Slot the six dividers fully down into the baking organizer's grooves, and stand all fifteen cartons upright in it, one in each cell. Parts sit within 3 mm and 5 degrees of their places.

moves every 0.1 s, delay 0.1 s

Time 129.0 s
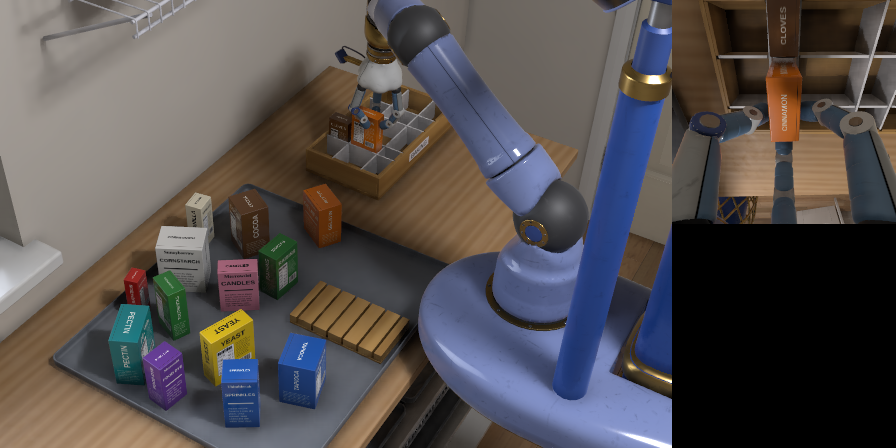C540 R526792661497600502589502545024t500479646i520510646m485509645e536699584

R500519500t500499500i501500500m499500500
R500510500t500499500i501501500m499501500
Rt500499500i501501500m498501500
Rt500498500i502501500m498501500
Rt500494500i505503500m493504501
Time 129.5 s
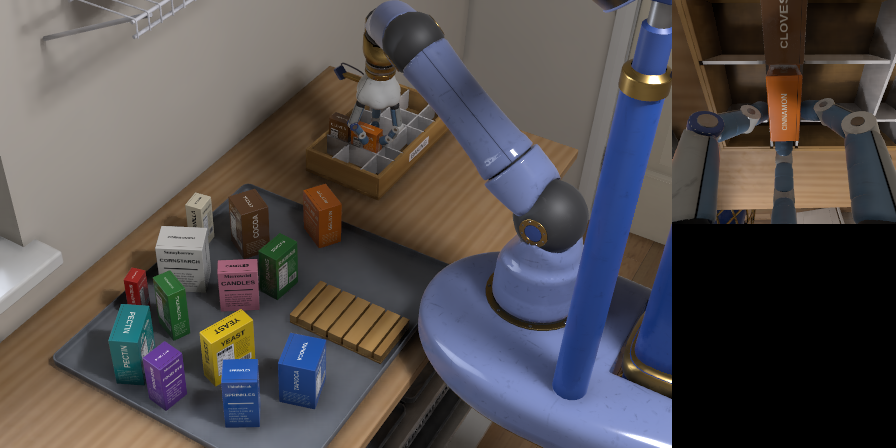C540 R525800661497600502589501545028t500477647i521512647m483510645e535702586

Rt500493500m492505501
Rt500495500
Rm496502500
Rm498501500
R500498500
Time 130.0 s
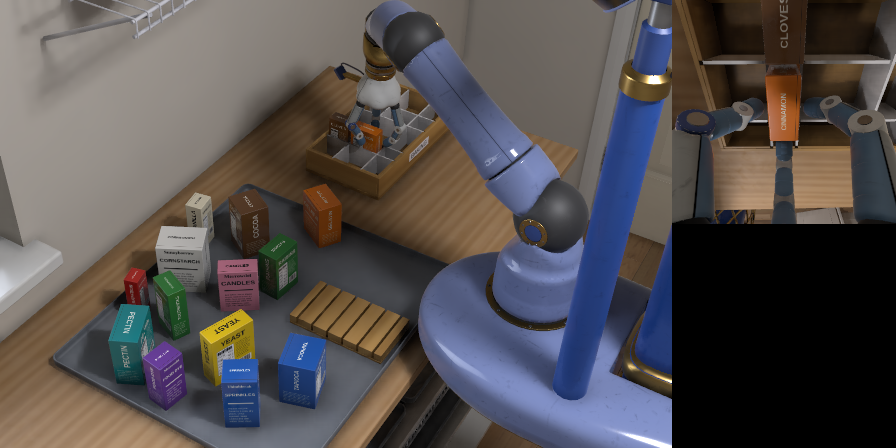C540 R525800661497600502589501545043t500470647i526514647m476514646e535702586

R500489500
R499479499t500501500i498500499
R493476493500498500500i499500500
R485479485500496500500
R475485474500494501500e492488476
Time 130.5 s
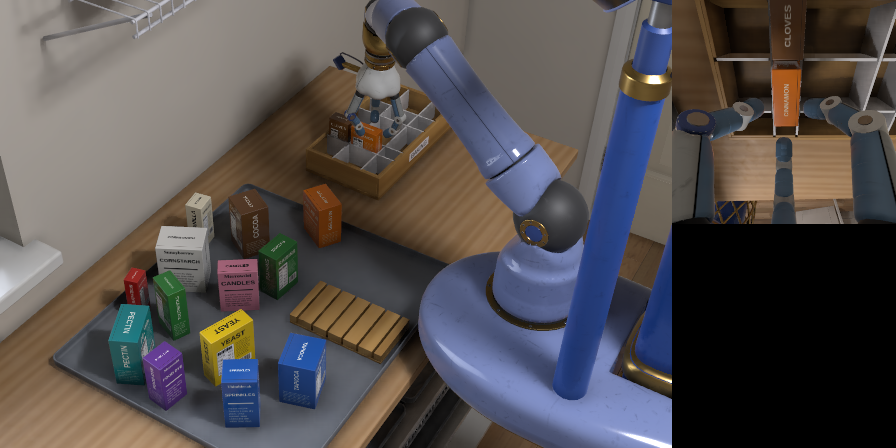C540 R525794660497600502589501545043t500470647i525515646m474515646e536698583

R466491465500493501500e490488471
R462495461500492501500e491489471
R462497460500491501500
R461498460500491501500
R461499460500491501500
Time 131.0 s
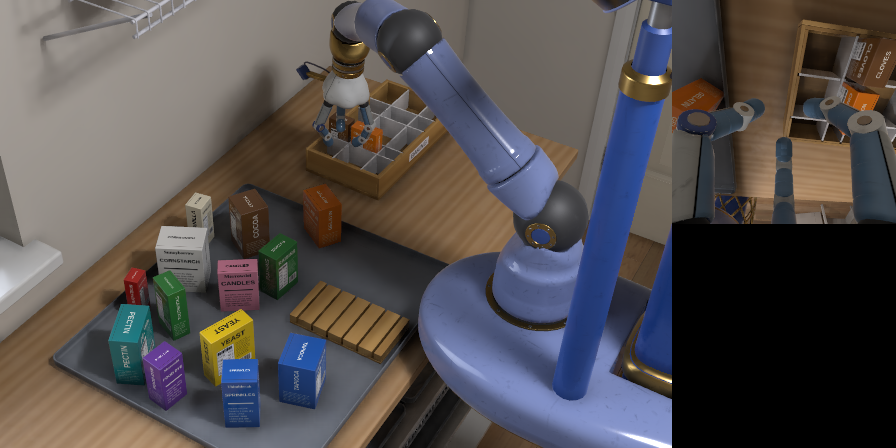C540 R506788642495600503581502558043t500471647i525515647m474515646e532692568

R462500461500491501500
R462500461500491501500
R461499461500491501500
R461499460500491501500
R461500460501492501500
